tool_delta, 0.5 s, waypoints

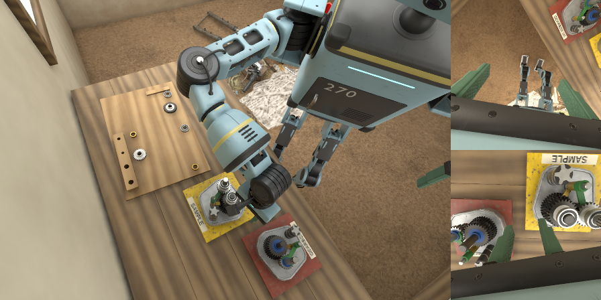R 131 707 173, -8 99 -8, -67 1 74, 39. L 517 443 161, 0 100 0, -94 0 34, 110. Base. Camera 1624, 8 88 47, 100 -9 0

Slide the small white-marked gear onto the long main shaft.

R575675522496523514500 L500500500500500500500 B500500500
